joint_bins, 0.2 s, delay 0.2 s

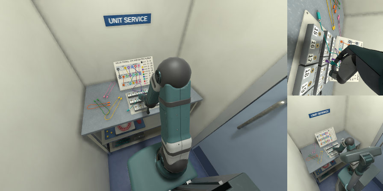R joints 4 21 139 -37 -60, 546 -57 99, 46 -55 -69, 77 64 0, 0, tips 18 35 106, 18 56 108, 6 45 63. Torso joints 639. Base. Head -19 47. Camera 16 147 740, 65 -22 -73, -32 -95 0

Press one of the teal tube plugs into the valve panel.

128 128 128 128 128 0 128 128 128 128 128 128 128 128 128 128 128 128 128 128 128
